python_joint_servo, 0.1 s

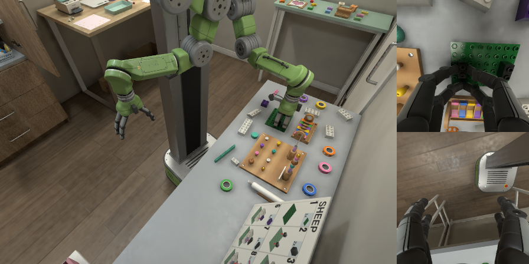R joints 98 -67 75 92 136 125 -53, 49 -406 102, 0 0 -100, 0 100 0, 126, tips 18 -74 147, 18 74 147, -18 74 147, -18 -74 147. L joints -13 -16 37 79 43 -125 -19, 426 118 24, 1 0 -100, -25 97 0, 8, tips 18 11 145, 18 -13 145, -18 -4 145, -18 5 145. Torso joints 834. Base. Camera 682 -634 786, -48 44 -76, 68 74 0
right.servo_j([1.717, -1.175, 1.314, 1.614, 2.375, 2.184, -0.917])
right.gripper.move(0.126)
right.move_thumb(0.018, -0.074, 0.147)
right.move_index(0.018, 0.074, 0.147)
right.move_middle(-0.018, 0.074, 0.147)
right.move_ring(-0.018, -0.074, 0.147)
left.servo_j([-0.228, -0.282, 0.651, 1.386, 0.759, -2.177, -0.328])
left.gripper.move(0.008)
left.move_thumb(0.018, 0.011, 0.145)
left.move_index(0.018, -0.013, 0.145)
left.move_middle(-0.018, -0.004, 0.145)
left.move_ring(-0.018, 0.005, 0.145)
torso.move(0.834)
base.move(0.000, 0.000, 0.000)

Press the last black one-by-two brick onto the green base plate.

right.servo_j([1.719, -1.176, 1.316, 1.614, 2.374, 2.186, -0.920])
left.servo_j([-0.230, -0.295, 0.664, 1.395, 0.767, -2.189, -0.316])
left.gripper.move(0.000)
left.move_thumb(0.018, -0.018, 0.127)
left.move_index(0.018, 0.029, 0.116)
left.move_middle(-0.018, 0.037, 0.111)
left.move_ring(-0.018, -0.035, 0.113)
